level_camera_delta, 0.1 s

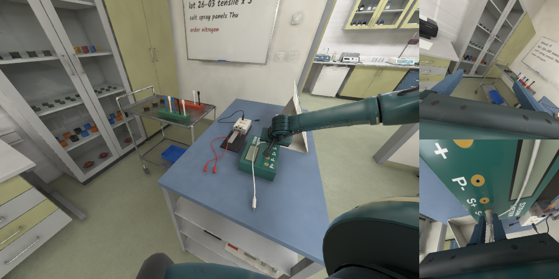R 288 396 514, 25 78 57, -91 0 40, 16. L -530 242 49, -42 7 91, 85 -31 42, 110. Base. Head -18 36. Camera 483, 0 59 81, 100 0 0

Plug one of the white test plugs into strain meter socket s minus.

R500500500500500500513 L500500500 B500500500 E500500
